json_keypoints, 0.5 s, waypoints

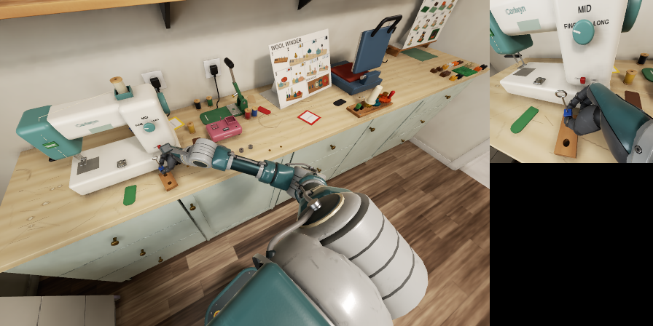R 583 -70 55, 21 66 -73, 97 -25 5, 2, tips 14 35 124, 19 60 126, 7 44 66, -9 40 59, -21 39 53. Base. Camera 109 -53 575, 45 -40 -80, -66 -75 0
{"arm": {"points": [557.7, -148.5, 142.1, 572.3, -67.0, 54.5, 593.2, -72.5, 55.6], "thumb": [14.0, 35.1, 124.1], "index": [19.4, 59.8, 125.6], "middle": [6.7, 43.8, 66.4], "ring": [-9.4, 39.9, 58.9], "little": [-20.9, 39.5, 53.4]}, "base": [0.0, 0.0, 0.000]}

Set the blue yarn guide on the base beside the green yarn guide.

{"arm": {"points": [522.3, -202.9, 180.7, 546.7, -124.4, 92.8, 565.3, -131.5, 93.9], "thumb": [19.2, 54.9, 117.1], "index": [19.4, 39.8, 117.7], "middle": [6.7, 44.8, 62.8], "ring": [-9.9, 41.3, 56.6], "little": [-20.9, 40.4, 52.2]}, "base": [-0.1, 0.1, 0.000]}
